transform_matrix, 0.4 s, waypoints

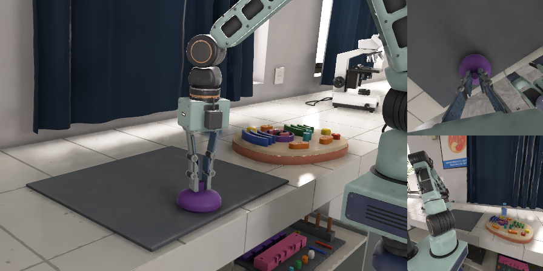R 370 286 67, 0 0 -100, -33 -94 0, 17. Base. Camera -204 952 400, 63 -73 -25, -75 -66 5
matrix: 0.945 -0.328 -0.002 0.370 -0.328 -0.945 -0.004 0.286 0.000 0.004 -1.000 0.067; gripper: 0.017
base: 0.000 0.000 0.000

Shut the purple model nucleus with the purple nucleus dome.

matrix: 0.945 -0.328 0.000 0.370 -0.328 -0.945 -0.002 0.285 0.000 0.002 -1.000 0.080; gripper: 0.007
